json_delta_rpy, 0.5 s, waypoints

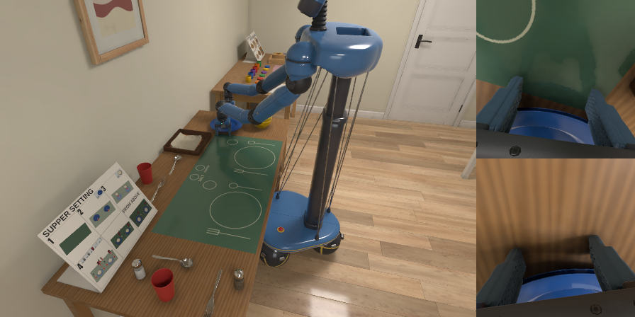R 601 -414 775, -5 20 -98, -98 -18 1, 76. L 559 -152 782, 4 -20 -98, 98 18 0, 75. Base. Camera 21 1452 1719, 22 -80 -56, -97 -26 -1

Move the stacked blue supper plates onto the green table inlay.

{"right": {"position": {"x": -0.1, "y": 8.2, "z": 2.0}, "rotation": {"roll": 0.2, "pitch": 0.6, "yaw": 0.2}}, "left": {"position": {"x": 0.1, "y": -8.2, "z": -2.0}, "rotation": {"roll": 0.0, "pitch": 0.1, "yaw": 0.0}}, "base": {"forward": -0.1, "left": 0.0, "turn_left": 0.0}}
